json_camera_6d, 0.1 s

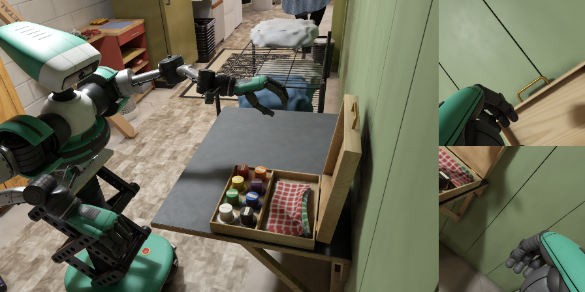R -255 243 832, 21 83 52, 96 -8 -28, 35, tips 15 22 124, 21 71 125, 4 72 125, -13 72 122, -27 73 109. L 167 -112 971, 72 64 27, -67 54 51, 33, tips 15 -24 124, 21 -72 125, 4 -72 125, -12 -70 122, -27 -72 109. Base. Camera 837, -8 -83 -55
{"right": {"position": [-0.255, 0.243, 0.832], "rotation": [0.191, -0.554, 0.810, 0.958, -0.075, -0.277], "gripper": 0.035, "thumb": [0.015, 0.022, 0.124], "index": [0.021, 0.071, 0.125], "middle": [0.004, 0.072, 0.125], "ring": [-0.013, 0.072, 0.122], "little": [-0.027, 0.073, 0.109]}, "left": {"position": [0.167, -0.112, 0.971], "rotation": [-0.186, 0.545, -0.817, -0.670, 0.538, 0.511], "gripper": 0.033, "thumb": [0.015, -0.024, 0.124], "index": [0.021, -0.072, 0.125], "middle": [0.004, -0.072, 0.125], "ring": [-0.012, -0.070, 0.122], "little": [-0.027, -0.072, 0.109]}, "base": [0.000, 0.000, 0.000]}

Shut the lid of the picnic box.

{"right": {"position": [-0.255, 0.243, 0.832], "rotation": [0.191, -0.555, 0.810, 0.958, -0.075, -0.277], "gripper": 0.035, "thumb": [0.015, 0.022, 0.124], "index": [0.021, 0.072, 0.125], "middle": [0.004, 0.072, 0.125], "ring": [-0.012, 0.071, 0.122], "little": [-0.027, 0.073, 0.109]}, "left": {"position": [0.185, -0.129, 0.931], "rotation": [-0.255, 0.542, -0.801, -0.574, 0.581, 0.576], "gripper": 0.030, "thumb": [0.015, -0.027, 0.124], "index": [0.021, -0.070, 0.125], "middle": [0.004, -0.071, 0.125], "ring": [-0.012, -0.069, 0.122], "little": [-0.027, -0.070, 0.109]}, "base": [0.000, 0.000, 0.000]}
